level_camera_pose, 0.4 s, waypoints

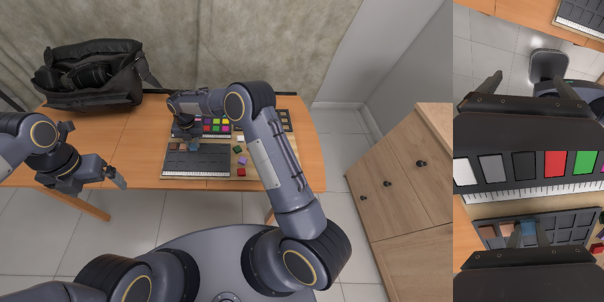R -142 674 478, 6 100 -7, 100 -7 -2, 29. L -326 465 193, 0 100 0, 99 0 17, 110. Base. Camera 717, 0 83 55, 100 0 0
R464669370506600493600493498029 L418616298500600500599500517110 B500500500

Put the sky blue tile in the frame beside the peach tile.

R465669369500600500600500498000
